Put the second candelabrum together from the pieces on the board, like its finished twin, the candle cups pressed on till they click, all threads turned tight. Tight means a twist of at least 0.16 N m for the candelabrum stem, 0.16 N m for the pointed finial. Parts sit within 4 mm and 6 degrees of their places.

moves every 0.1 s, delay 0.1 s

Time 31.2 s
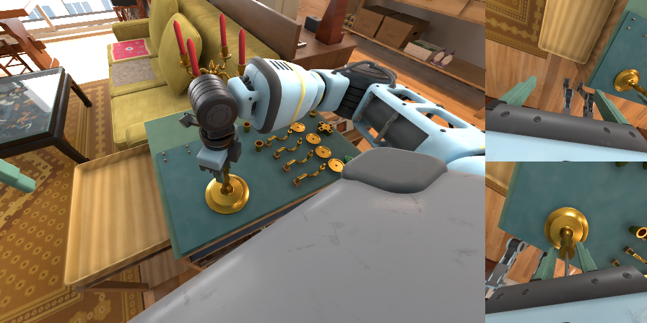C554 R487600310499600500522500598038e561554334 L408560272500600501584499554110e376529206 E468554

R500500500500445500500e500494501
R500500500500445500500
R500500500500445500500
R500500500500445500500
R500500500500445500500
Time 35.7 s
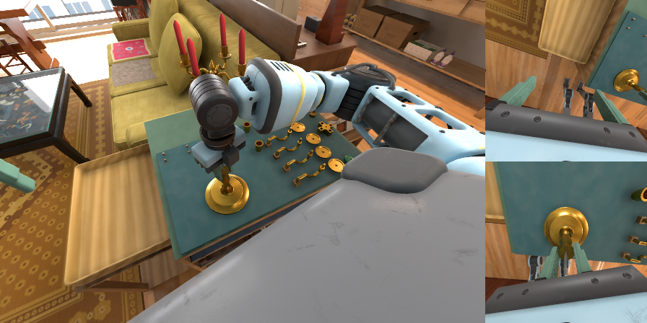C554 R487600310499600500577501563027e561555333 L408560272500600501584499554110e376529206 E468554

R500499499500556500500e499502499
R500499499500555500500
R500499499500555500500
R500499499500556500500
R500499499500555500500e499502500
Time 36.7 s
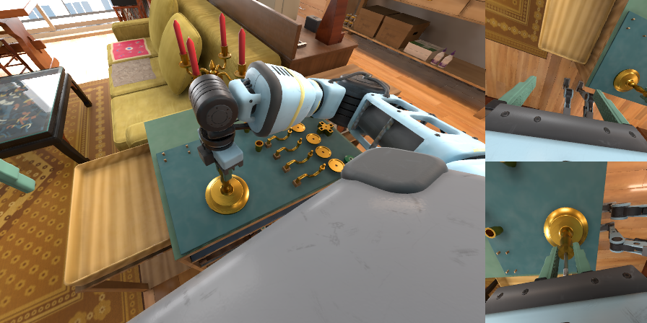C554 R487600310499600500558501419027e561559332 L408560272500600501584499554110e376529206 E468554

hold
hold
hold
R500500500500496499500
R500500500500477499500
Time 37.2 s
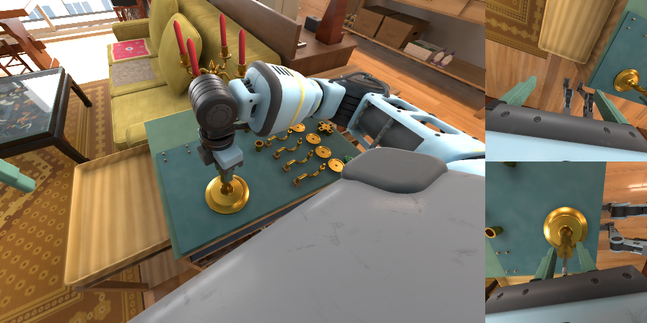C554 R487600310499600500558501418038e561559332 L408560272500600501584499554110e376529206 E468554

R500500500500456500500
R501500500500446500500
R501500500500445500500
R500500500499445500500e500493501
R500500500499444500500
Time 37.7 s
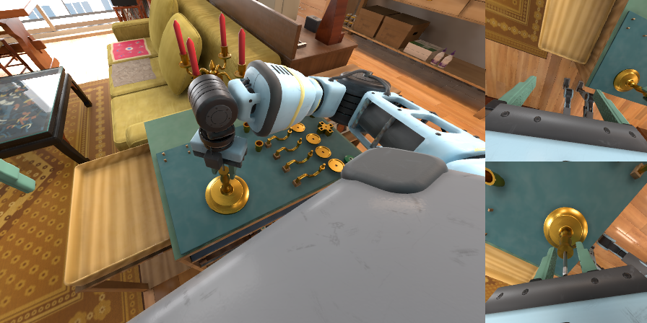C554 R487600310499600500598501479038e561558333 L408560272500600501584499554110e376529206 E468554

R500500500500445500500
R500500500500445500500
R500500500500444500500e500493501
R500500500500445500500
R500500501500445500500
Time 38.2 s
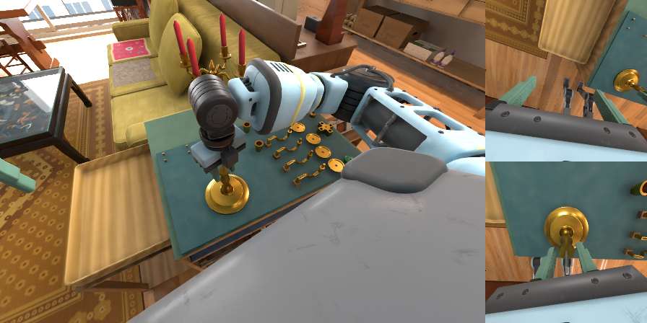C554 R487601310499600500567501574038e561555333 L408560272500600501584499554110e376530206 E468554

R500500500500445500500
R500500500500445500500e500494501
R500500500500444500500
R500499500500444500500
R500500500500444500500
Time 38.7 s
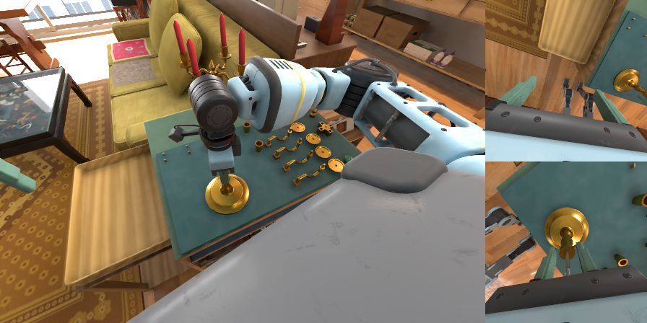C554 R487600310499600500472500596038e561553334 L408560272500600501584499554110e376530206 E468554

R500500500500445500500
R500500500500445500500e500494501
R500500500500445500500
R500500501500444500500
R500500500500444500500
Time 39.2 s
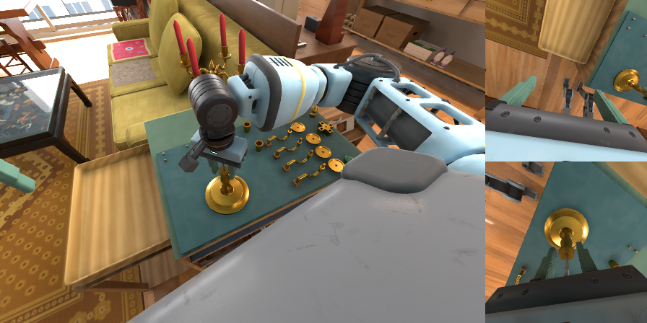C554 R487600310499600500403499525038e561551334 L408560272500600501584499554110e376529206 E468554

R500500500500445500500e501494501
R500500500500445500500
R500499500500444500500
R500500500500444500500
R500500500500445500500
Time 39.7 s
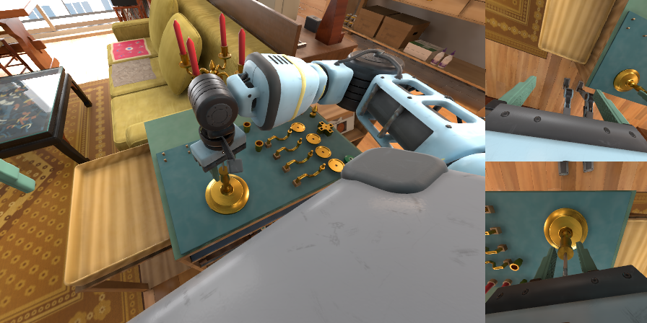C554 R487600310499600500429499429038e561549334 L408560272500600501584499554110e376529206 E468554

R500500500500445500500e499496500
R500500500500448500500
R500500500500468500500
R500500500500488500500
hold
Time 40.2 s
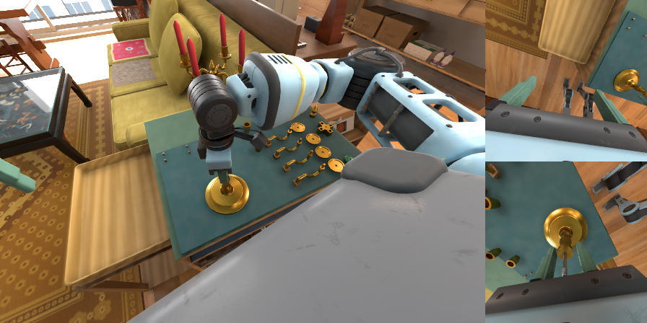C554 R487600310499600500511500401038e561548334 L408560272500600501584499554110e376530206 E468554

R500500500500500500479
hold
hold
hold
R500500499499504500500
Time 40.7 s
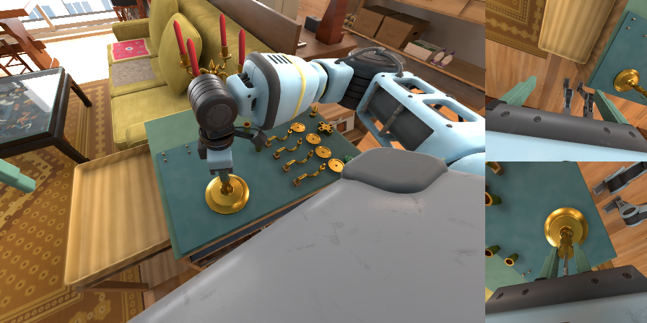C554 R487600310499600500513501401027e561548334 L408560272500600501584499554110e376529206 E468554

R500500499500523500500
R500500499500544500500e500500500
R500500499500554500500
R500500499500556500500
R500500498500556500500
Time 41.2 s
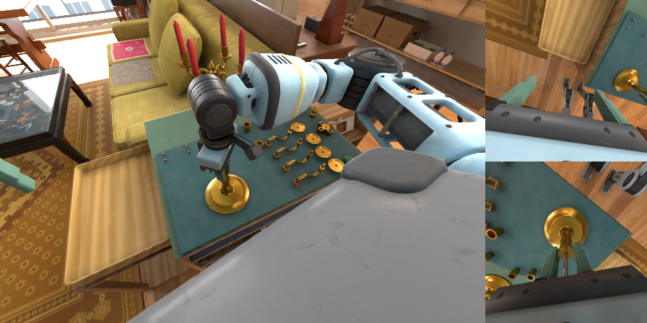C554 R487600311500600500460500408027e561549334 L408560272500600501584499554110e376529206 E468554

R500500498500556500500e500501500
R500500498500556500500
R500500498500555500500
R500500498500555500500
R500500498500556500500e500502500
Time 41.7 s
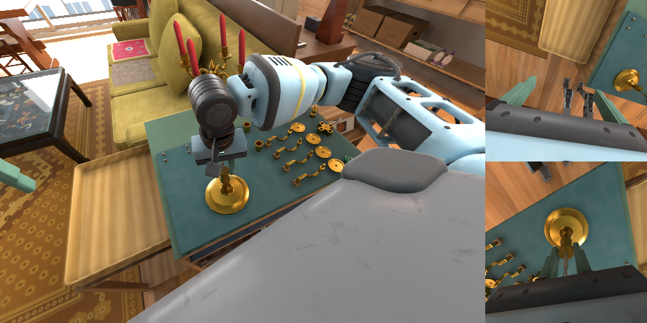C554 R487600311499600500401499487027e561550334 L408560272500600501584499554110e376529206 E468554

R500500498500556500500
R500500498501556500500
R499500498501556500500
R499500498500556500500e499502500
R499500498500556501500
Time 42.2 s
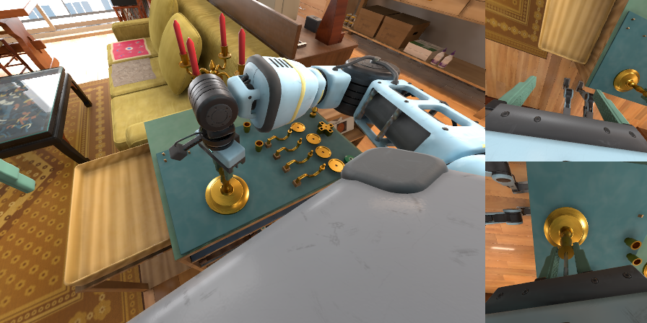C554 R487600311500600500438500579027e561552334 L408560272500600501584499554110e376529206 E468554

R499500498500556501500
R499500499500555501500
R499500499500555500500
R499500499500556500500e498502499
R499500499501556500500
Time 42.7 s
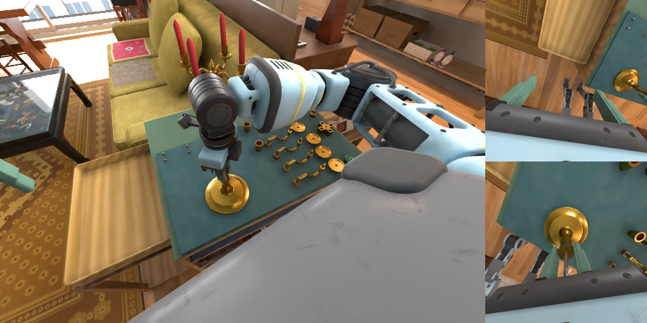C554 R487600310499600500526500597027e561555333 L408559272500600501584499554110e376529206 E468554

R499500499501556500500
R500500499501556500500
R500500499500556500500e498503499
R500500499500556500500
R500500499500555500500
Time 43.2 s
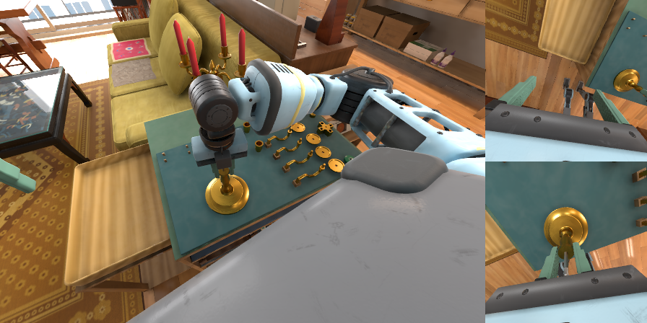C554 R487600310499600500599501516027e561557333 L408560272500600501584499554110e376529206 E468554

R500500499500555500500
R500499499500556500500e499503499
R500499499500552500500
R500499499500532500500
R500499499500512500500
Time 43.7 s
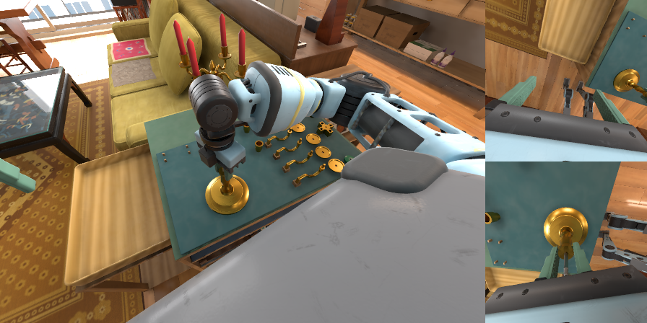C554 R487601310499600500566501425027e561559332 L408560272500600501584499554110e376529206 E468554

hold
hold
R500499499500499500511
hold
hold
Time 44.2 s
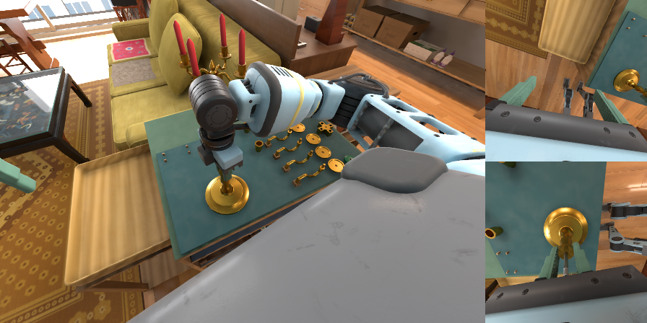C554 R487601310499600500558500418028e561560332 L408560272500600501584499554110e376530206 E468554

R500500500
R500501500500496500500
R500500500500477500500
R500500500500457500500
R500500500500447500500e500493502
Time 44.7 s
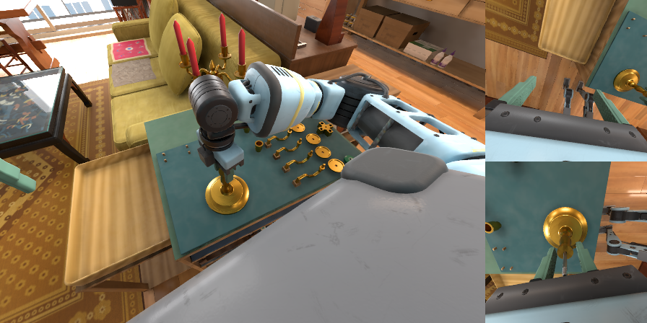C554 R487600310499600500569501428038e561560332 L408560272500600501584499554110e376530206 E468554

R500500500500444500500
R500500501500444500500
R500500500500445500500
R500500500500445500500e500493501
R500500500500445500500
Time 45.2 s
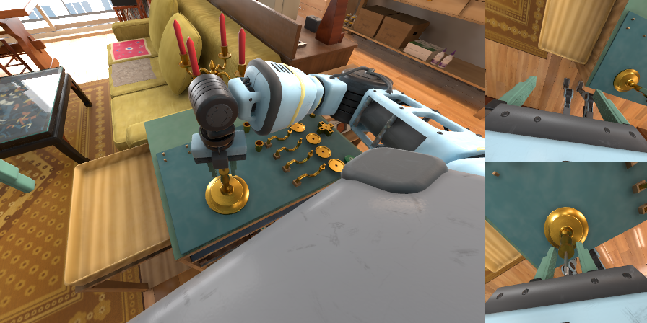C554 R487600310499600500599501510038e561557333 L408559272500600501584499554110e376529206 E468554

R500500500500445500500
R500500500500444499500
R500500500500444500500e500494501
R500500500500444500500
R500499500500445500500
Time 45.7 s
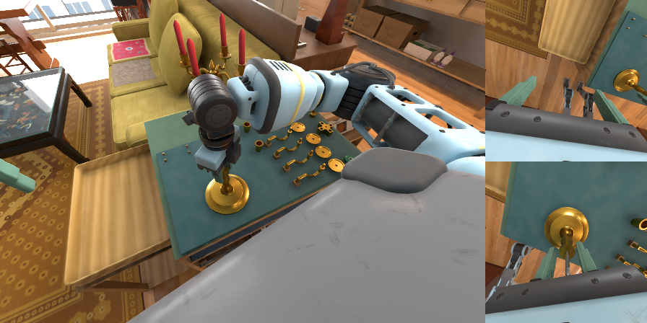C554 R487600310499600500532500595038e561554333 L408560272500600501584499554110e376529206 E468554

R500499500500445500500
R500500500500445500500e501494501
R501501500500444500500
R500500500500445500500
R500500500500445500500
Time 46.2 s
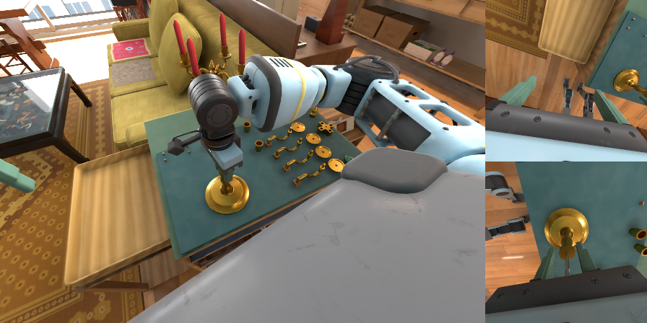C554 R487600310499600500435499576038e562552334 L408559272500600501584499554110e376529206 E468554

R500500501500445500500
R500500501500444500500e501493501
R500500500500444500500
R500500500500445500500
R500500500500445500500
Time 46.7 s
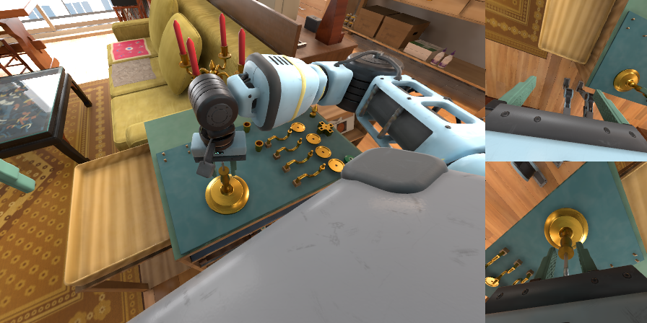C554 R487600310499600500401499483038e561550334 L408559272500600501584499554110e376529206 E468554

R500500500500445500500
R500500499500445500500e499496500
R500500500500445500500
R500500500500445500500
R500500500500448500500e501495501
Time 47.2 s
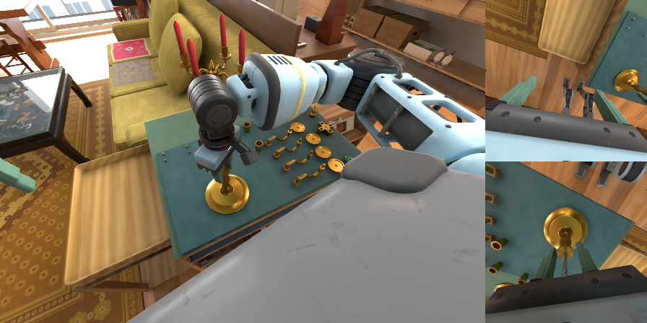C554 R487600310499600500464500407038e561549334 L408560272500600501584499554110e376530206 E468554

R500500500500467500500
hold
R500500500
R500500500500500500479
hold
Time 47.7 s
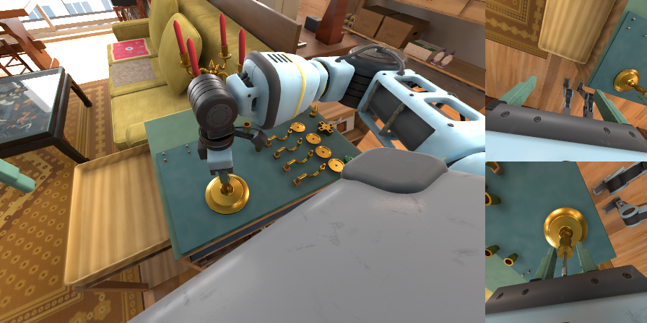C554 R487600310499600500513500401038e561547334 L408559272500600501584499554110e376529206 E468554

hold
hold
R500500499499504500500
R500500499499522500500
R500500499500541500500
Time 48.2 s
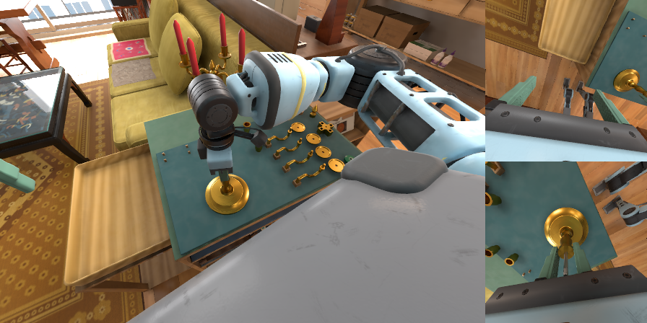C554 R487600310499600500511500401027e561547334 L408559272500600501584499554110e376529206 E468554

R500500499500550500500
R500500499500552500500
R500500499500553500500e500501500
R500500498500552500500
R500500498500552500500
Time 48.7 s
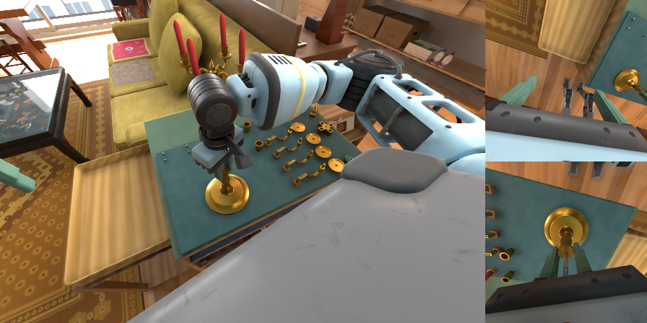C554 R487600311500600500431500428027e561549334 L408560272500600501584499554110e376529206 E468554

R500500498500553500500
R500500498500552500500e501502500
R500500498500551500500
R500500498500552500500
R500500498500552500500
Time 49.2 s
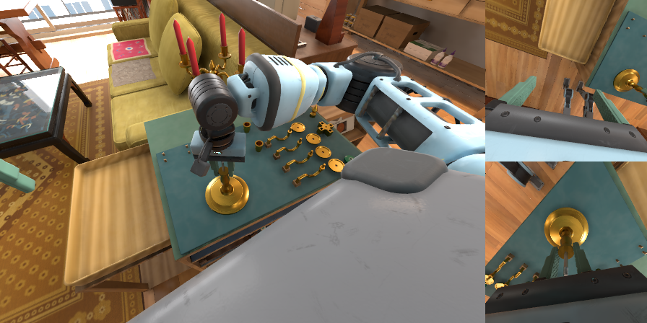C554 R487600311499600500401499515027e561551334 L408560272500600501584499554110e376529206 E468554

R500500498500552500500e500501500
R499500498500553500500
R499500498500552500500
R499500498500552500500
R499500499500552500500
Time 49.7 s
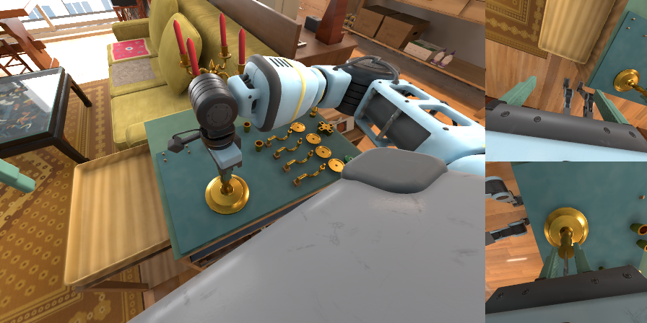C554 R487600310499600500457500590027e561552334 L408559272500600501584499554110e376529206 E468554

R499500499501553500500e500501500
R499500499501553500500
R500500499500553500500
R500500498500553500500
R500500498500550500500
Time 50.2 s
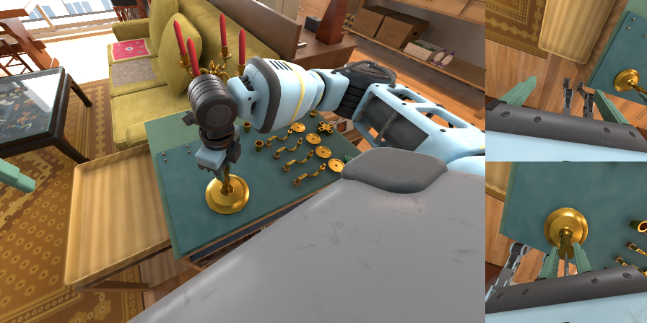C554 R487600311499600501549500587027e561554333 L408560272500600501584499554110e376529206 E468554

R500500499499533501500
hold
hold
hold
R499500499500502500514
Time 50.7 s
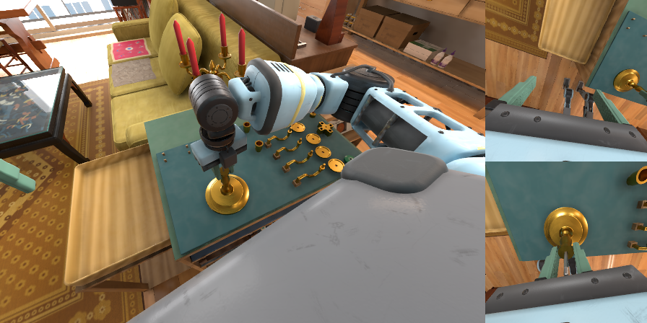C554 R487600310499600500583501556027e561556333 L408560272500600501584499554110e376529206 E468554

hold
R499500500500501500500
hold
hold
hold
R500489500
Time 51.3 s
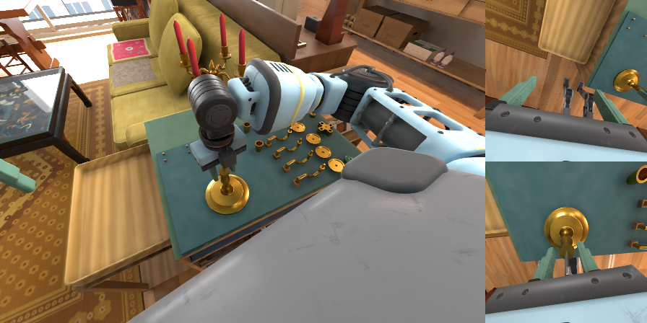C554 R487600310499600500583501555041e561556333 L408560272500600501584499554110e376529206 E468554

R500478500e497487502
R500470499e497481503
R501467500e498474503
R503465501e502469503
R508467503500499500500e509474502
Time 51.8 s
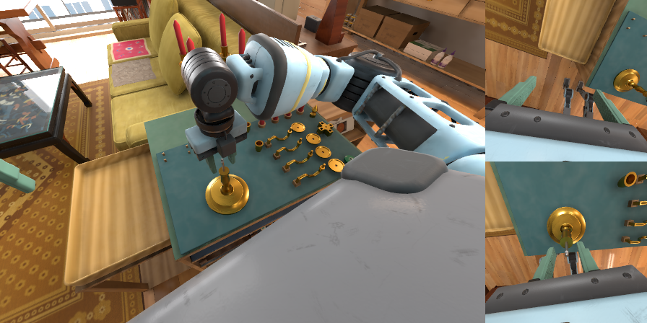C554 R487589310499600500583500555041e560548334 L408560272500600501584499554110e376529206 E468554

R525483507500496501500
R542501512501494501503
R551514514501493501500
R551517514501493501500
R551518513501493501500
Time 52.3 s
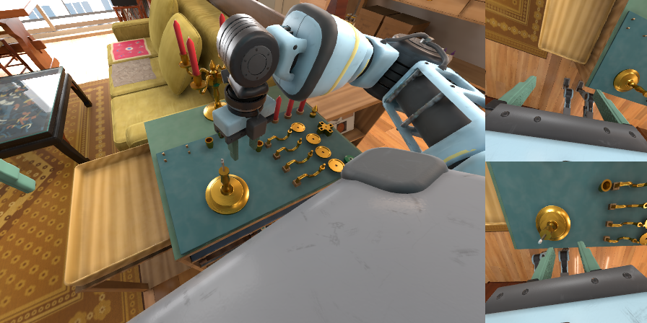C554 R503583315497600501579501562044e578544333 L408560272500600501584499554110e375529206 E468554

R550518513502493501500
R550518514502494501500
R551518514501494501503
R551518514501493501500
R550517513501493501500
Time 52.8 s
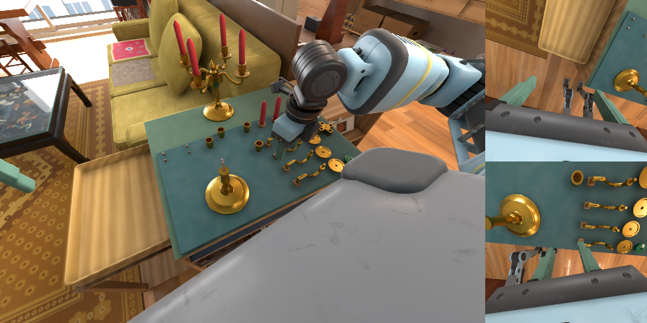C554 R530593323495600504570501571047e610546319 L408560272500600501584499554110e376529206 E468554

R550517513501493501500
R550518514502493501503
R550518514502493501500
R551518514502493501500e526488460
R550517514501493501500e521489463
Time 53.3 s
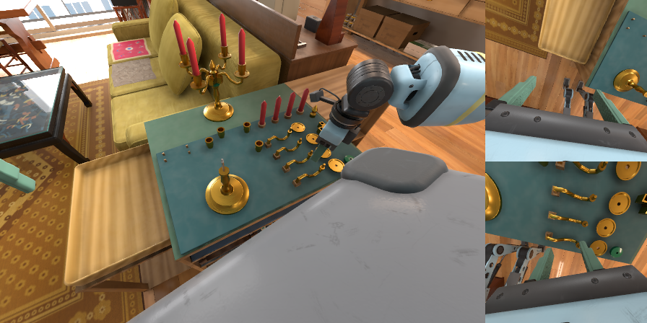C554 R557603331492600505560501580050e632538296 L408560272500600501584499554110e376529206 E468554

R550517514501493501500
R551518513501493501500
R549518513502493501504
R547519512502494501500
R542519511502494501500e504499488
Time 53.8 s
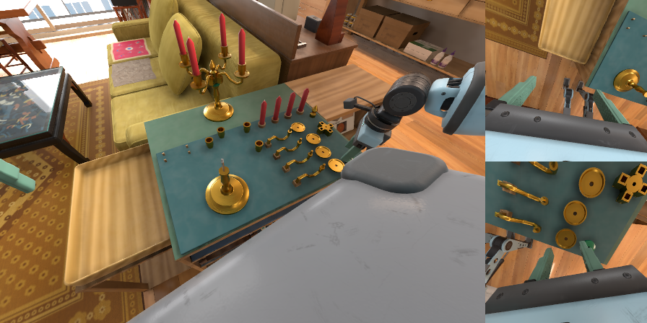C554 R584612338488599507549500587051e640532280 L408560272500600501584499554110e376529206 E468554

R527518507
R510516503
R502512501
R500507501
R500504500
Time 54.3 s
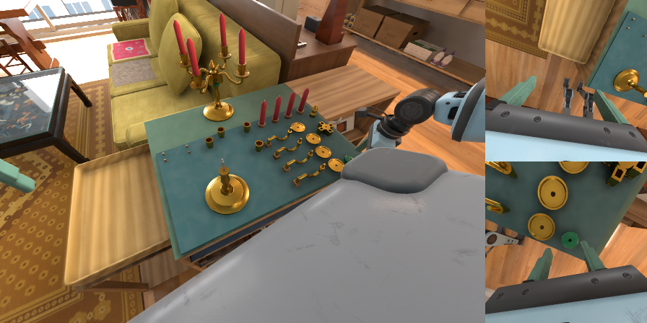C554 R596621342487599508545499589054e640533279 L408559272500600501584499554110e376529206 E468554

hold
hold
hold
hold
R499507505499499500500
R498515510499499501500
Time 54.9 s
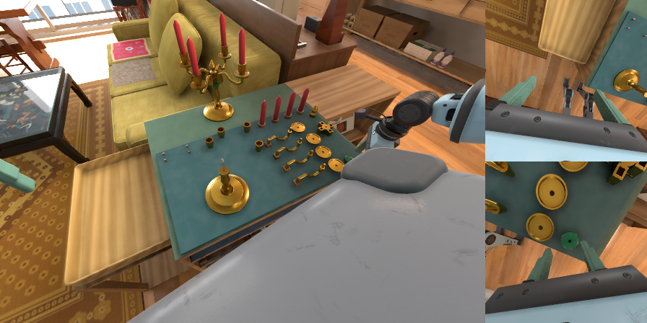C554 R596622342487599508545499589054e640533279 L408559272500600501584499554110e376529206 E468554

R498519509
R499518504
R499511501
hold
hold
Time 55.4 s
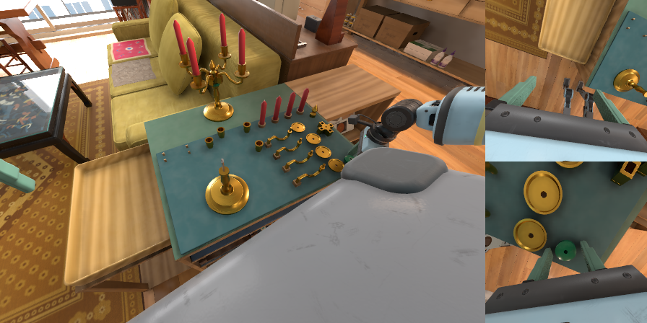C554 R595630345486599507544500590054e638535285 L408559272500600501584499554110e376529206 E468554

R500500499500500500473
hold
R500500500
hold
hold
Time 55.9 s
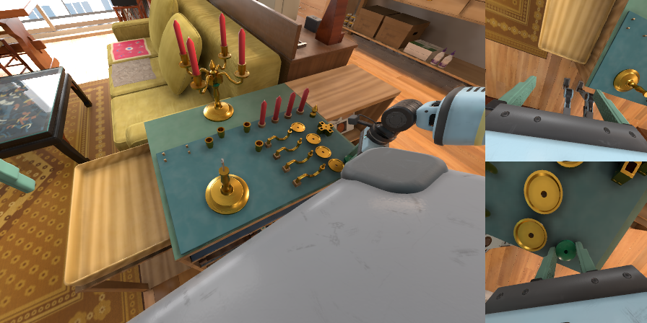C554 R595630345486599507544500590036e638535285 L408559272500600501584499554110e376529206 E468554

hold
R499490500
R496479499500501500500
R485471496500502500500
R472469492500504500500
R461472489500505500500e499503502
